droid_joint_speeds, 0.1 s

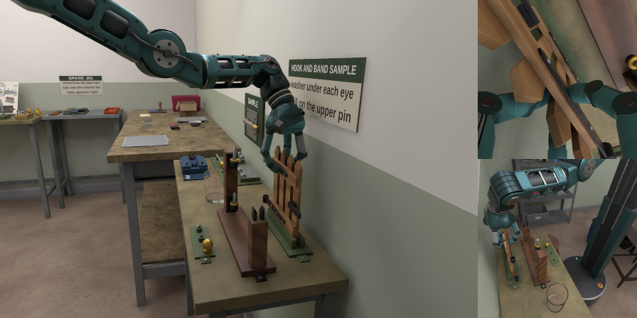R joints -9 53 37 -40 -81 -99, 661 20 1028, 2 0 -100, -36 93 -1, 19, tips 0 -16 150, 18 10 152, -15 8 151. Torso joints 836. Camera 264 -640 1277, 36 89 -29, 93 -38 1

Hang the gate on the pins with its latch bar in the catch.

[0.00, -0.01, 0.09, 0.01, -0.06, -0.05, 0.97, 0.000, 0.000, 0.000, 0.000, 0.000, 0.000, 0.000, 0.000, 0.000, 0.000]
